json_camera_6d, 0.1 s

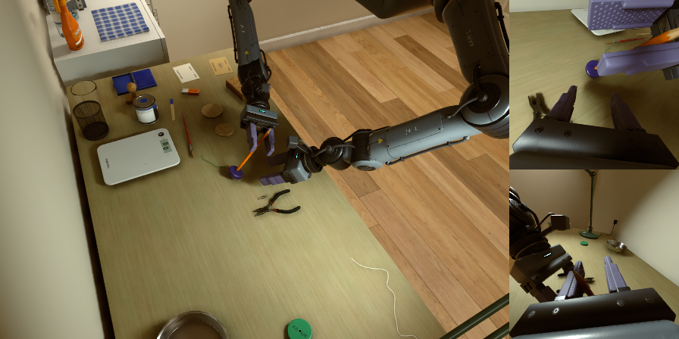R 18 -57 1011, 7 81 -58, -91 -18 -37, 38. L 39 4 1079, -79 21 58, 28 -72 64, 62. Base. Camera 1611, 0 -66 -75
{"right": {"position": [0.018, -0.057, 1.011], "rotation": [0.402, -0.557, -0.727, -0.913, -0.182, -0.366], "gripper": 0.038}, "left": {"position": [0.039, 0.004, 1.079], "rotation": [-0.549, -0.662, -0.510, 0.279, -0.720, 0.635], "gripper": 0.062}, "base": [0.000, 0.000, 0.000]}

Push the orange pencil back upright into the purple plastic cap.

{"right": {"position": [0.020, -0.057, 1.011], "rotation": [0.495, -0.532, -0.687, -0.860, -0.187, -0.475], "gripper": 0.038}, "left": {"position": [0.039, 0.004, 1.080], "rotation": [-0.549, -0.663, -0.509, 0.280, -0.720, 0.635], "gripper": 0.062}, "base": [0.000, 0.000, 0.000]}
